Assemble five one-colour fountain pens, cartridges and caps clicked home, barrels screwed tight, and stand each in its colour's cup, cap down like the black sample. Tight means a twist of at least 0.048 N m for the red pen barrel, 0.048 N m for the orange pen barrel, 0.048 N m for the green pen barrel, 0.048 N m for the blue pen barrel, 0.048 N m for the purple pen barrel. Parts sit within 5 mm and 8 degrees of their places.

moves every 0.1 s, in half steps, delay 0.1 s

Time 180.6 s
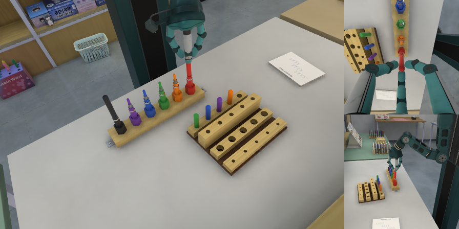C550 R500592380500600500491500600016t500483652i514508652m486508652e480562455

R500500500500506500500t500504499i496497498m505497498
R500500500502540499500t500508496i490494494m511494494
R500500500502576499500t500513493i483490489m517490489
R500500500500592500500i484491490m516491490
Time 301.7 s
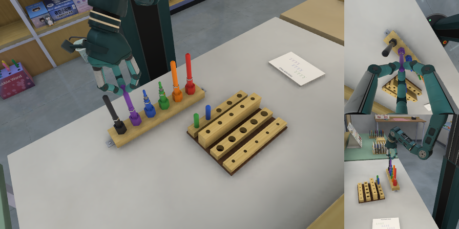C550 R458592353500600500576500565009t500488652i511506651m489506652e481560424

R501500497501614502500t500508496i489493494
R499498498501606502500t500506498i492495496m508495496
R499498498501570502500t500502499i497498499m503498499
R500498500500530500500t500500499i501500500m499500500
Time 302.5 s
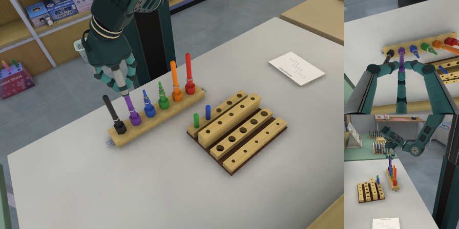C550 R458592353500600500600500491013t500485652i513508652m487508652e481557415

R501500502500390500500t500498500i502501500m498501500
R501500502500386500500t500498500m498501500
R498500501499386498500t500498500i501501500
R499500498497394499500t500501501i499500501m502499501
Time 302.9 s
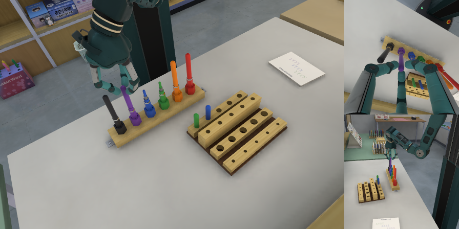C550 R459592353500600501577499564019t500483652i515509652m485509652e480560425

R499498498497430499500t500503501i497498501m503498501
R500500500497470499500t500504500m504498500
R500500500i497498499m503498498
R500500500500498500500t500507497i492495495m509495495
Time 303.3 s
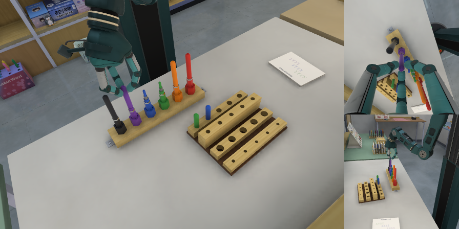C550 R458592353500600500543500590013t500485652i513508653m487507653e479561428

Rt500510495i488493493m513493493
Rt500511495i487492493m514492493
Ri486492492m514492492
R500500500500518500500t500511495
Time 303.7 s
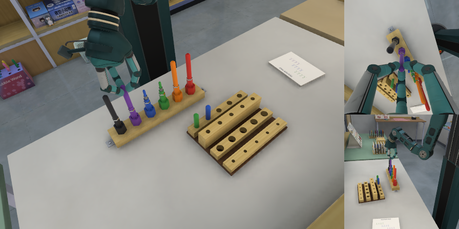C550 R458592353500600500542500591009t500487652i511506651m489506652e479561428

R501500502500562500500t500510495i488493493m513493493
R501500502500598500500t500509496i489494494m512493494
R502500499500612500500t500508496i490494494m511494494
R501500497501612502500i491494495m510494494
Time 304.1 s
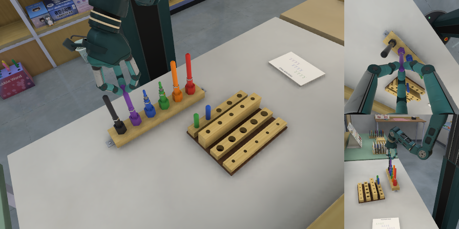C550 R458592354500600500581500559009t500487652i511506651m489506652e481559423

R499500498501612502500t500507497i492495496m509495495
R499500498500596500500t500504498i495497497m506497497
R500498500500558500500t500501500i499499500m501499500
R500498500502522499500t500499500i501500500m499500500
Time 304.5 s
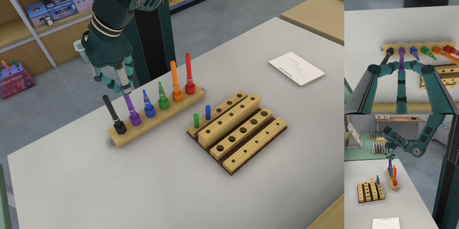C550 R458592353500600499599500489010t500487652i512507652m489506652e481556414

Rt500499500i501501500m499501500
R500500500500484500500t500498499i501501499m499501499
R500500500500440500500t500498499i502501499m498501499
R501500502500402500500t500497500i502501500m498501500
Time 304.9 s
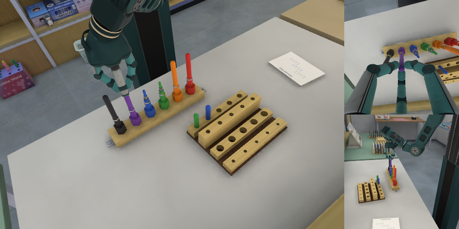C550 R458592353500600500600500495014t500484652i513508652m487507652e481557416

R501500502500388500500m497502500
R501500502498386501500i502501501
R498500501498386501500m498501501
R497500499497404499500t500504501i497498501m503498501
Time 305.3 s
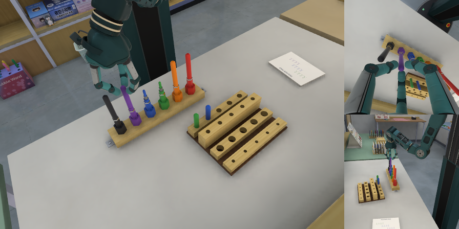C550 R459592353500600501572500569019t500482652i515509652m485509652e480560426

R499500498497444499500t500504500
R500500500500478500500t500501499i498499499m502499499
R500500500500494500500t500506497i492496496m508496496
R500500500500516500500t500499500i499499499m501500499
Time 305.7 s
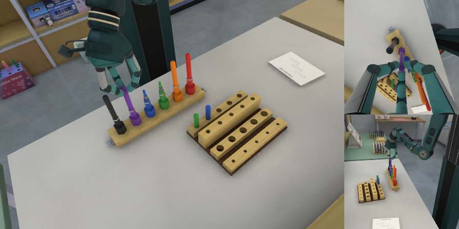C550 R458592353500600500543500591013t500485652i513507652m487508652e479560428

R501500502500562500500t500504499i494496498m506496498
R501500502500598500500t500509496i487493493m512493493
R501500497500612500500t500515493i482489489m518489489
R501500497500612500500t500513493i483490489m517490489
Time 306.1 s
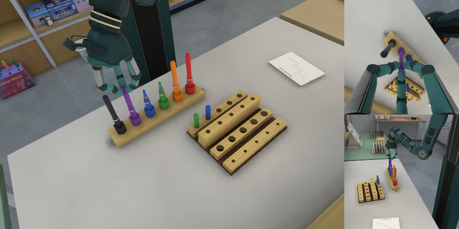C550 R458592354500600500580500559009t500487651i511506652m489507652e481559423

R501498497500614500500t500511494i485491491m515491491
R499498498501598502500t500507497i491495495m509495495
R500498500501558502500t500501499i498499499m502499499
R500498500500522500500t500499500i501500500m499500500
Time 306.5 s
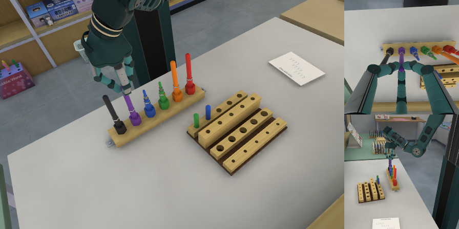C550 R458592353500600499599500489009t500487652i511506652m489507652e481556413

Rt500499500i501501500m499501500
R500500500502482499500t500498500i501501500m499501500
R500502500502440499500t500498500i502501500m498501500
R501502502500404500500t500498500
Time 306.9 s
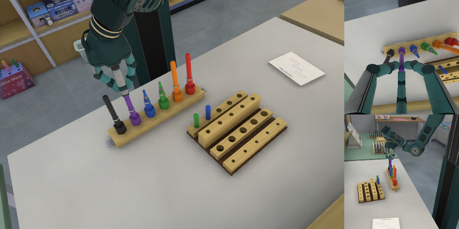C550 R458592353500600500600500495014t500484652i513507652m487508652e481557415

R501500502498388501500i502501500
R501498502498386501500t500498500i502501500m498501500
R498498501500386500500i502501500
R498500501497402499500t500504501i497498501m503498501
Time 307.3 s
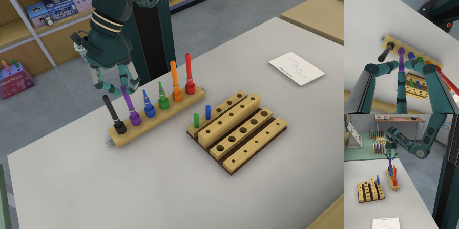C550 R459592353500600501572500569018t500482652i515509652m485509652e480560426

R499500498497442499500t500504501
Rt500504500i497498500
R500500500500496500500t500504498i495497497m505497497
R500500500500516500500t500506497i492495495m508495495
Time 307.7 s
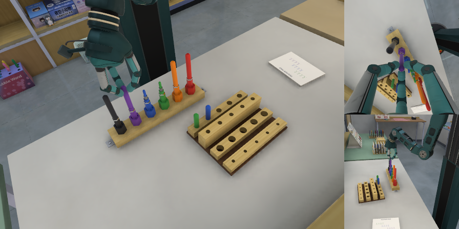C550 R458592353500600500543500590013t500486653i512507653m487507653e480561428

R501500502500560500500t500504498i494497497m506496497
R501500502500596500500t500504498i494497497m506496497
R499500498500612500500t500506497i492495496m508495496
R501500497500614500500
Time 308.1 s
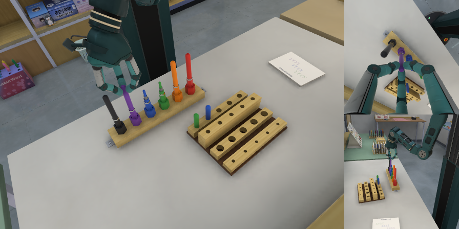C550 R458592354500600500580500560010t500487652i511507652m488507652e481559423

R501500497500614500500m509495495
R499498498501598502500t500504499i495497498m505497498
R500498500501558502500t500501500i499500500m501499500
R500500500502522499500t500499500i501500500m499500500
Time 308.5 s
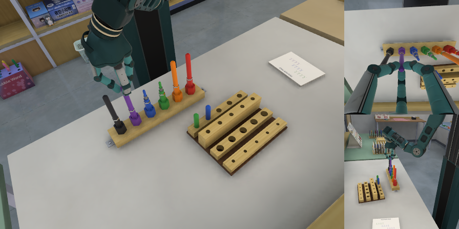C550 R458592353499600499599500489010t500487652i511507652m488507652e481556413

R500500500502504499500t500498500i501501500m499501500
Rt500498499i502501499m498501499
Rt500497499i502501499m498501499
Rt500498500i502501500m498501500
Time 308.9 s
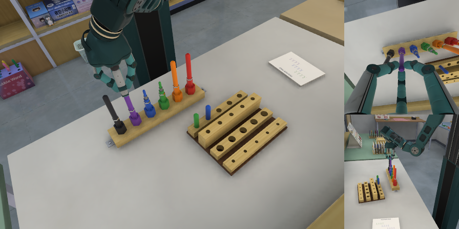C550 R458592353500600500599500485014t500484652i513508652m486508652e481556413

Rt500498500i503502500m497501500
R501500502500470500500t500498501i502501501
R501500502500426500500
R501500502500396500500i501501501
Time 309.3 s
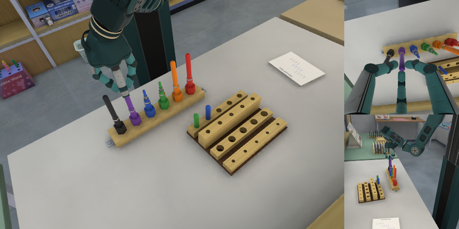C550 R458592353500600500600500500020t500482652i516509652m484509652e481557416

R501500502500388500500
R500500500497386499500
R498500501497386499500t500501500i499500500
R497498499497414499500t500505500i495497500m503498501
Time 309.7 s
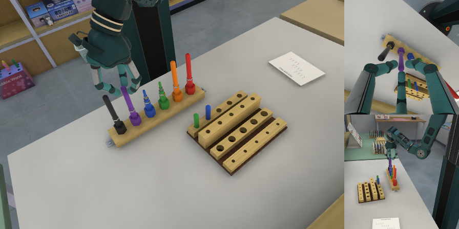C550 R458592353500600500568500574021t500481653i516509653m483510652e480560427

R499498498497456499500
Rt500504500m504498500
R501500502500498500500t500503499i496498498m504498498
R501500502500530500500t500501500i499500500m502499500
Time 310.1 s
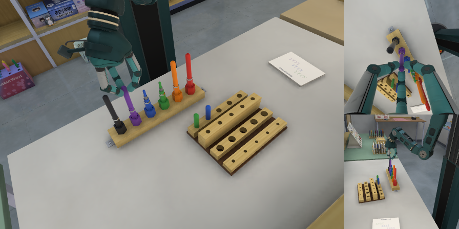C550 R458592353500600499543500590013t500486653i512507653m486508653e479561428

R501502502500574500500m502499500
R500500500500604500500m502499500
R499500498500612500500i499500499m503498499
R501500497500614500500
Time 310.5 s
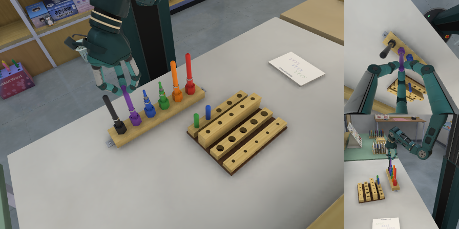C550 R458592354500600499584500554013t500485653i512507653m487507653e481559423

R501500497503612501500
R499500498503586501500t500495499i504503499m497502499
R500498500500544500500i505503499m496502499
R500498500500514500500t500495499m495503499
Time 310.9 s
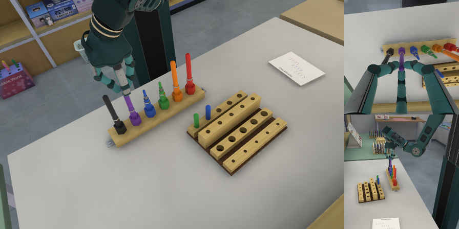C550 R458592353500600500599500488016t500483652i514508652m487508652e481556413

Rt500498500m497502500
R501500502502472499500i500500501
R503502501502426499500t500501501m500500501
R500502500500396500500
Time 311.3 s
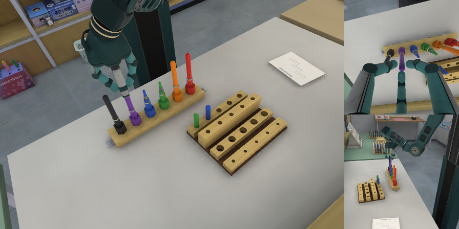C550 R458592353500600500600500500023t500480652i517510652m483510652e481557416

R498500501498388501500
R499498503497386499500
R501500502499386498500t500502500m501499500
R499500498498414501500t500505500i496497500m505497500
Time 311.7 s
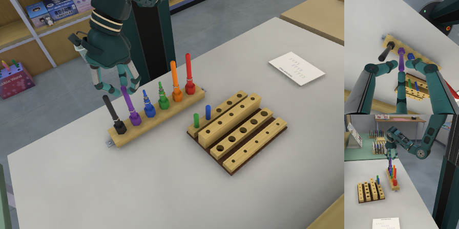C550 R458592354500600501568499573022t500481653i517510653m483510653e480560427

R499500498498456501500
R499500498497486499500t500502499i498499499m502499499
Rt500506497i493496496m507496496
R501500502500528500500t500501500i498499500m501499500
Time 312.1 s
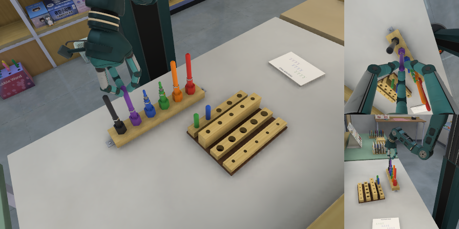C550 R458592353500600499543500590013t500485652i513508652m487507652e479561428

R501500502502574499500t500503499i497498499m504498499
R502500499500604500500t500508496i491495495m510494494
R501500497500612500500t500513493i485491491m516491490
R501500497500614500500t500510495i488493493m513493492
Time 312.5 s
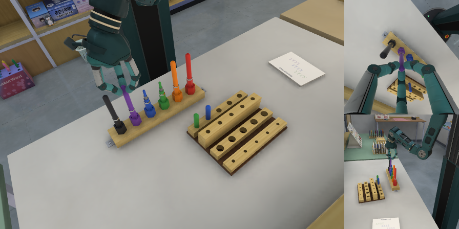C550 R458592353500600500584500554010t500487652i512507652m489506652e481559422

R500498500501614502500t500508496i489494494m511494494
R500498500501586502500t500504498i495497497m505497497
R500498500500544500500t500499500i501500500m500500501
R500498500502514499500m499500500
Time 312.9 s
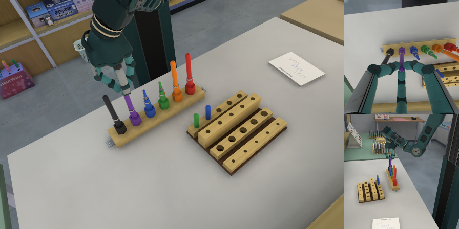C550 R458592353500600499599500488010t500487652i512507652m488507652e481556413

Rt500498500i501501500m499501500
R500500500500472500500t500498500i502501500m498501499
R500502500500426500500t500497500i502501500
R501502502500396500500m498501500
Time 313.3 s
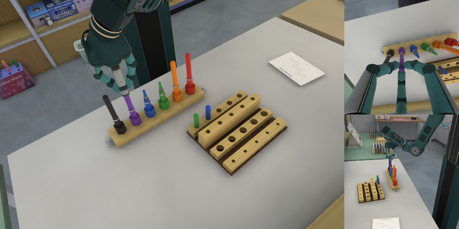C550 R458592353500600500600500500015t500484652i514508652m487508652e481557416

R501500502500386500500t500498500i502501500m498501500
R501498502500386500500t500498500
R500498500497386499500t500499501i501500501m499501501
R499500498497414499500t500504501i497498501m503498501
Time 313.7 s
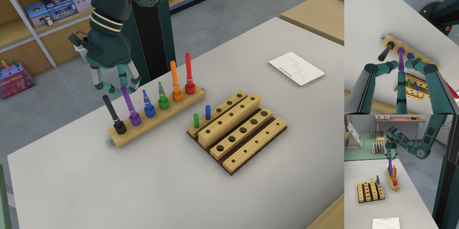C550 R459592353500600501568499573020t500481652i516509652m485509652e480560427

R497500499497456499500
Rt500502499i498499499m501499499
R500500500500498500500t500506497i492496496m507496496
Rt500509496i489493494m511494494
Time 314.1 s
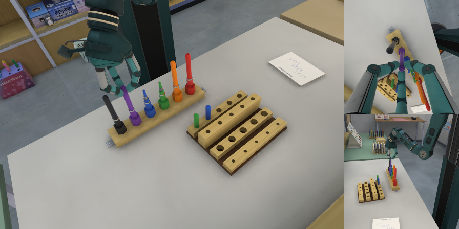C550 R458592353500600500543500590014t500485652i513508652m487508652e479561428

R500500500500500500500t500512495i485491492m515491492
Rt500514493i482490489m518490490
R501500502500528500500m517490490
R501500502500574500500t500512494i484491491m515491491
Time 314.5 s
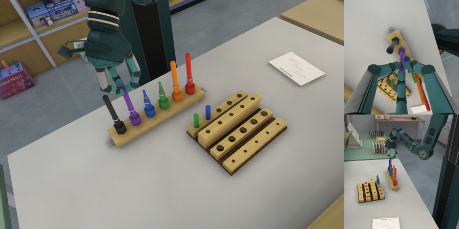C550 R458592353500600500549500587009t500488652i511506651m489506651e480560428

R502500499500604500500t500511495i486492492m513492492
R501500497500612500500t500510495i487493493m512493493
R501500497500614500500t500509496i488493494m511494494
R502500499501614502500t500508496i490494494m510495495
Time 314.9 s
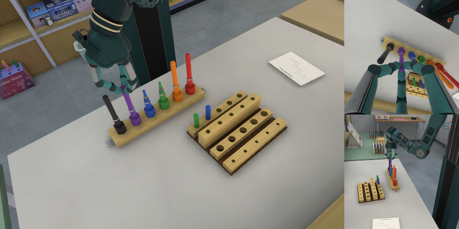C550 R458592353500600499597500526009t500487652i511507652m489506651e481558419

R500498500501586502500t500504499i495497498m505497498
R500498500500544500500t500500499i500500499m501500500
R500500500502514499500t500499500i501500500m499500500
Rt500499499i501501499m499501499
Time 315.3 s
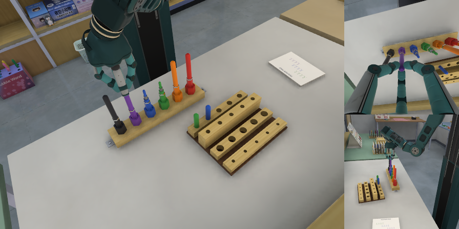C550 R458592353500600500599500485012t500486652i513507652m488507652e481556413

R500500500500470500500t500498500i502501500m498501499
R500500500500426500500t500497500i503501500m498501500
R501500502500396500500m498501500
R501500502500388500500t500498500m498501500
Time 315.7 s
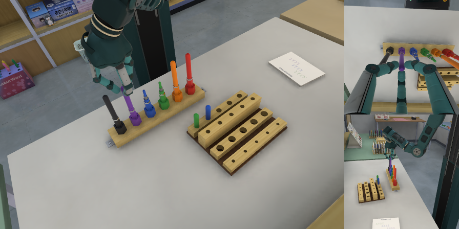C550 R458592353500600500595500530017t500483652i515509652m486508652e481558420

R500500500499386498500t500498500i501501500m498501500
R498500501499386498500t500500501m499501501
R497498499497414499500t500504500i497498500m502499501
R499498498496456500500t500505500m503498501
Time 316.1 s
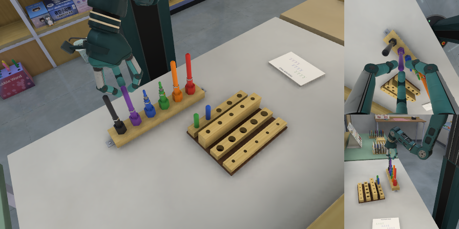C550 R458592353500600501549499587019t500483653i516509652m485509652e480560428

R500500500498486501500t500506500m504498500
Rt500505500i496498500m505497500
R501500502500530500500t500501500m503498500
R500502500500574500500t500504498i496498498m505497497
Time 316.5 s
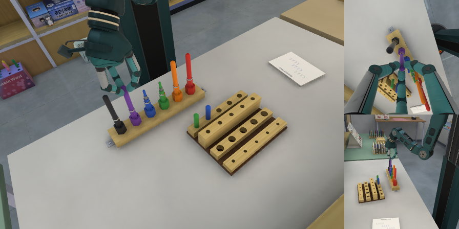C550 R458592353500600500550500587011t500487653i513507653m487507654e480560428

R502502499500604500500t500509495i489494493m512493492
R501500497500612500500t500515492i483490489m518490488
R501500497500614500500t500515492i483490489m518489488
R502500499500614500500t500515492
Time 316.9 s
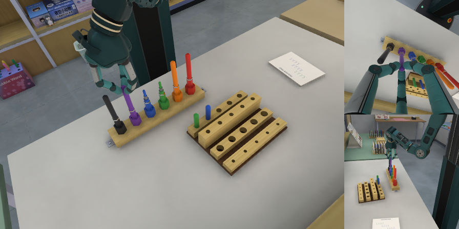C550 R458592353500600500597500526009t500488652i511507651m489506652e481558419

R500498500500586500500
R500498500501544502500
R500500500502516499500
hold
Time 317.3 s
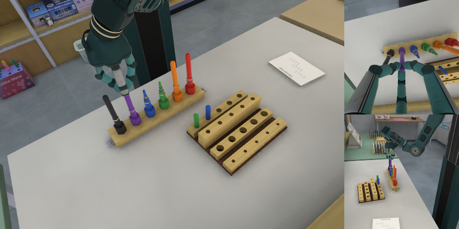C550 R458592353500600500599500485008t500489652i512507652m489506652e481556413

hold
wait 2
Rt500510495i488493493m513493493
Rt500503499i496498498m504498498
Rt500499500i501500500m499500500
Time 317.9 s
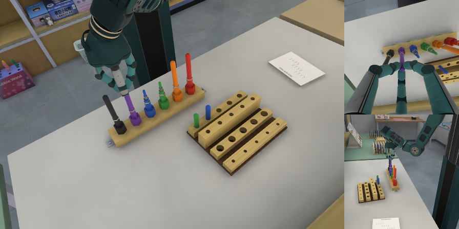C550 R458592353500600500599500485009t500489652i512507652m488507652e481556413

Rt500499500m499501500
Rt500498500i501501500m499501500
Rt500498500i502501500m498501500
Rt500496499i504502499m497502499
